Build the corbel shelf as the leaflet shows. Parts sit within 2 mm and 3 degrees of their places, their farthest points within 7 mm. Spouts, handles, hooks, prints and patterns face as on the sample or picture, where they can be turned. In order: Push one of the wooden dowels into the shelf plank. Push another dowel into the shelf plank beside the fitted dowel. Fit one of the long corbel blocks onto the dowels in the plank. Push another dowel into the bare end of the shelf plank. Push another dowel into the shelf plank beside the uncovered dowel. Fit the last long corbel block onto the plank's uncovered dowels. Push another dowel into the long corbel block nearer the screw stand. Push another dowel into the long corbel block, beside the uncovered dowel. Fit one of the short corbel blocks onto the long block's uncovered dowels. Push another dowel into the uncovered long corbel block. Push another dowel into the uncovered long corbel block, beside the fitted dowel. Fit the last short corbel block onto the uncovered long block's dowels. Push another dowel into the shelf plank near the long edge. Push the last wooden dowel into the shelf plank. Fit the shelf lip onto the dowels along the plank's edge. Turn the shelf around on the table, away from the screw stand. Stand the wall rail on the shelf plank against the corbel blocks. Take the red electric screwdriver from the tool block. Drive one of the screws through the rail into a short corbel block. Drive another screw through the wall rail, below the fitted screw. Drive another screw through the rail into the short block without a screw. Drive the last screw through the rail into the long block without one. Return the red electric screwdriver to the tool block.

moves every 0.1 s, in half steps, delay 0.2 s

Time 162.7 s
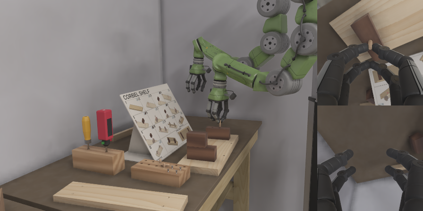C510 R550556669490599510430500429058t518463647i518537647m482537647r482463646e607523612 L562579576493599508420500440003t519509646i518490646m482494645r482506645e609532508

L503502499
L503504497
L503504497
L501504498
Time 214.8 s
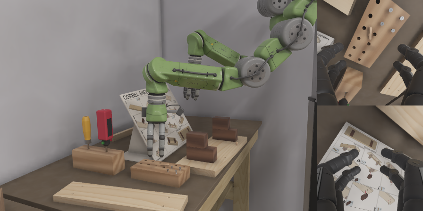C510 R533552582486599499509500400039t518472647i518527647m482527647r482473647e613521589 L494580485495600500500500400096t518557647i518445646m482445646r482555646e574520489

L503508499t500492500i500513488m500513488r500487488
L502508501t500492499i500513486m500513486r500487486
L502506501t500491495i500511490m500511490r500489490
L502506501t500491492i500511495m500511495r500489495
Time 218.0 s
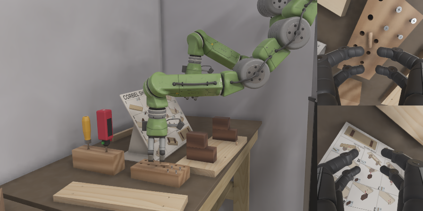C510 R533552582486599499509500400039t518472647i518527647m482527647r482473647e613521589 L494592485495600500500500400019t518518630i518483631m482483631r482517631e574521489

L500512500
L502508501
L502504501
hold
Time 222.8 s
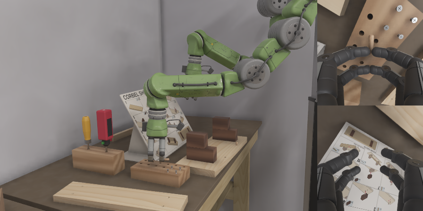C510 R533552582486599499509500400039t518472647i518527647m482527647r482473647e613521589 L493592484494600499501499400002t518510630i518492630m482494630r482506630e574522489

L487484473475452520500
L484482470472446528500
L482484469473446532500
L482484468476446536500
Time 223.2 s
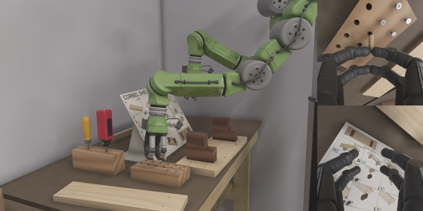C510 R533552582486599499509500400039t518472647i518527647m482527647r482473647e613521589 L491590479486597482528487405002t518510630i518492630m482494630r482506630e577523491

L482482468476446540500
L484486468477450543500
L485494473482458542500i500506497
L488504476486466537500
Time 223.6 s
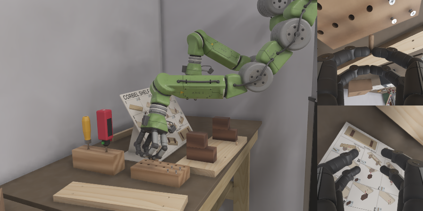C510 R533552582486599499509500400039t518472647i518527647m482527647r482473647e613521589 L487587473476588460563483424002t518510630i518492630m482494630r482506630e579525494

L492516482489476528500
L495524490494484517500
L500522496498492510500
L503514499
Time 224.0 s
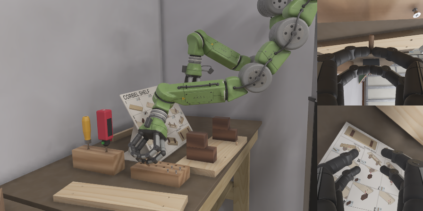C510 R533552582486599499509500400039t518472647i518527647m482527647r482473647e613521589 L483587466467573440586497449002t518510630i518492631m482494630r482506630e579525496

L504508500500500500500
hold
hold
hold
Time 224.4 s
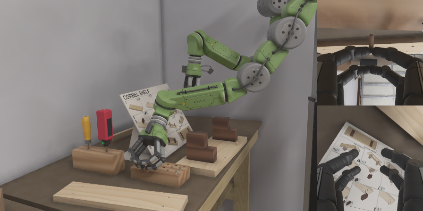C510 R533552582486599499509500400039t518472647i518527647m482527647r482473647e613521589 L482591465466571438588500452002t518510630i518492631m482494630r482506630e578525496

Re494508500 L502502501e500516500
L502508501
L503512503506500496500
L502508505513500494500
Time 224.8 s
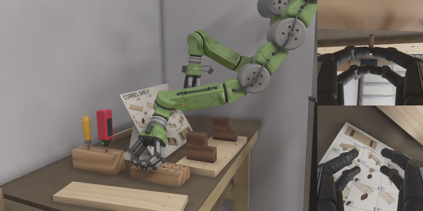C510 R533552582486599499509500400039t518472647i518527647m482527647r482473647e612522589 L482591465466571438588500452002t518510630i518492631m482494630r482506630e578526496

L506506507519500490500
L507504509521500489500
L506500511524502488500
L508500512524502488500
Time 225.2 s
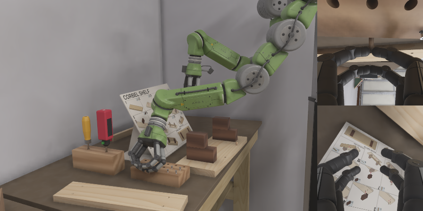C510 R533552582486599499509500400039t518472647i518527647m482527647r482473647e612522589 L483594467470578445588500452002t518510630i518492631m482494630r482506630e577526495

L509502510524500488500
L507502509522500487500
L505498508521500489500
L505494508517500489500
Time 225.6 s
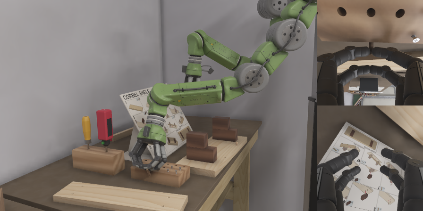C510 R533552582486599499509500400039t518472647i518527647m482527647r482473647e612522589 L484595469478589460587500452002t518510630i518492631m482494630r482506630e575525493

L505486504511500494500
L504480501
L506478502
L503478503
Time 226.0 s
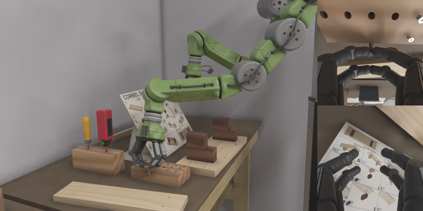C510 R533552582486599499509500400039t518472647i518527647m482527647r482473647e612522589 L485594471483594470587500451002t518510630i518492631m482494630r482506630e572523491

L507486509497500501500
L511490517495498502500
L514494520495498502500
L515498523495500502500
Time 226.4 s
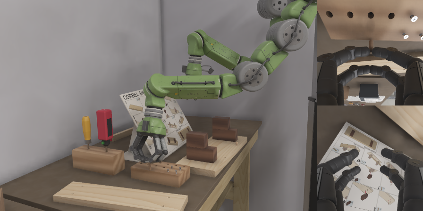C510 R533552582486599499509500400039t518472647i518527647m482527647r482473647e612522589 L486590472483594469587500452002t518510630i518492631m482494630r482506630e574524491

L515498523
L514498525497500503500
L514498525495500502500
L515498523495500502500
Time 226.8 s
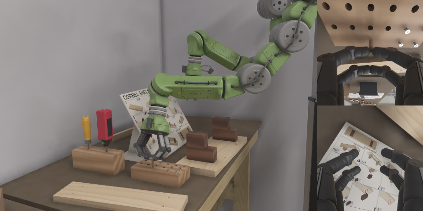C510 R533552582486599499509500400039t518472647i518527647m482527647r482473647e612522589 L488589477482592467588500452002t518510630i518492631m482494630r482506630e577526494

L513498518497500503500
L508498512497500501500
L506498507
hold
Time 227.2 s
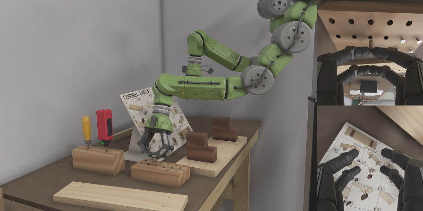C510 R533552582486599499509500400039t518472647i518527647m482527647r482473647e612522589 L491589481480591463588500452002t518510630i518492631m482494630r482506630e581528496

L502500501
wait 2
L500500500
L500502500
L500504500
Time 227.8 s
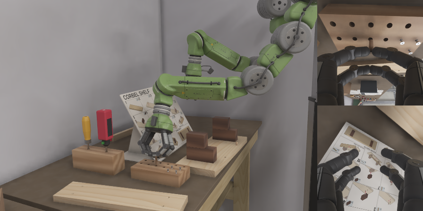C510 R533552582486599499509500400039t518472647i518527647m482527647r482473647e612522589 L491589482480591463588500452002t518510630i518492631m482494630r482506630e581528496

L499506497
L499508497
L501508498
L502508501
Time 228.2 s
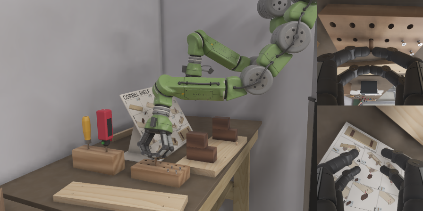C510 R533552582486599499509500400039t518472647i518527647m482527647r482473647e612522589 L491590482480591463588500452002t518510630i518492631m482494630r482506630e580527496

L502510501
L502508501
L503504499
hold
